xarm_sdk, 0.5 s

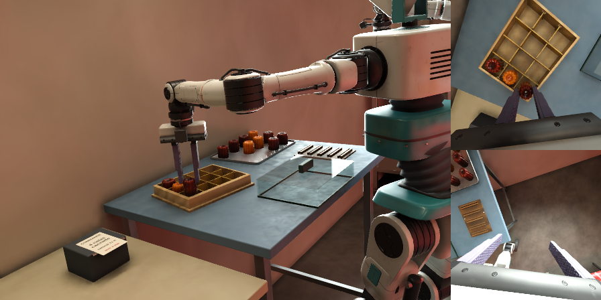R 447 -288 256, 0 0 -100, 0 -100 0, 128. L 335 598 84, 0 0 -100, -51 -86 0, 36. Base. Camera -806 1012 508, 87 -41 -28, -45 -89 -10
right.set_servo_cartesian([446.9, -287.9, 256.2, -179.9, 0.0, -0.1])
right.set_gripper_position(850)
left.set_servo_cartesian([334.8, 598.3, 83.7, -180.0, 0.1, -31.0])
left.set_gripper_position(239)
base.move(0.0, 0.0, 0.0)

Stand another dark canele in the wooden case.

right.set_servo_cartesian([446.9, -287.9, 256.1, -179.9, 0.0, -0.1])
left.set_servo_cartesian([334.6, 598.6, 56.3, -180.0, 0.1, -31.0])
left.set_gripper_position(233)
base.move(-0.2, 0.1, 0.0)
